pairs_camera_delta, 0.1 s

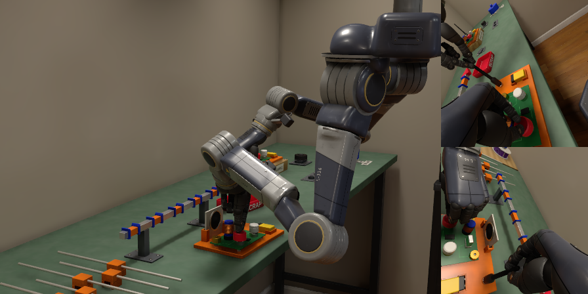R 59 87 1633, -1 98 19, -95 5 -30, 0, tips 10 39 124, 22 51 126, 6 45 70, -9 42 62, -22 40 57. L 47 189 1481, -1 98 20, -30 19 -94, 0, tips 15 -37 125, 16 -56 126, 7 -44 74, -10 -41 66, -22 -39 60. Base. Camera 533, 1 -98 -19

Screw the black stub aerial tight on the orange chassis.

R: position x=-1 y=+1 z=+1 rotation rx=+0.0 ry=+0.0 rz=-0.1 thumb thumb_x=+12 thumb_y=+15 thumb_z=-6 index index_x=-2 index_y=-13 index_z=-6 middle middle_x=+0 middle_y=+0 middle_z=-1 ring ring_x=+0 ring_y=+0 ring_z=+0 little little_x=+0 little_y=+0 little_z=+0 | L: position x=-1 y=+13 z=+2 rotation rx=-0.6 ry=+0.1 rz=-0.2 grip=+12 thumb thumb_x=+1 thumb_y=+6 thumb_z=+1 index index_x=-2 index_y=-14 index_z=+3 middle middle_x=+0 middle_y=+0 middle_z=+0 ring ring_x=+0 ring_y=+0 ring_z=+0 little little_x=+0 little_y=+0 little_z=+0 | base forward=+0 left=+0 turn_left=+0.0
